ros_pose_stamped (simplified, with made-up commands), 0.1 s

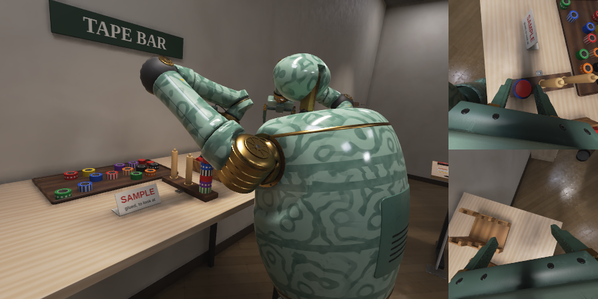R 489 -324 240, 32 -38 -87, -76 -65 0, 110. L 392 143 139, 9 49 -87, 98 -18 0, 46. Base. Camera -220 602 345, 74 -64 -22, -64 -77 8
right_pose: {position: {x: 0.4888, y: -0.3241, z: 0.2402}, orientation: {x: 0.876, y: -0.407, z: 0.235, w: 0.110}}
right_gripper: {position: 0.1100}
left_pose: {position: {x: 0.3919, y: 0.1427, z: 0.1392}, orientation: {x: -0.742, y: -0.618, z: -0.199, w: 0.165}}
left_gripper: {position: 0.0457}
base: {forward: 0.0000, left: 0.0000, turn_left: 0.000}

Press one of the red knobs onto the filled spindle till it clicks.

right_pose: {position: {x: 0.4890, y: -0.3240, z: 0.2400}, orientation: {x: 0.876, y: -0.407, z: 0.235, w: 0.110}}
left_pose: {position: {x: 0.3920, y: 0.1427, z: 0.1392}, orientation: {x: -0.743, y: -0.618, z: -0.198, w: 0.164}}
base: {forward: 0.0000, left: -0.0001, turn_left: 0.000}
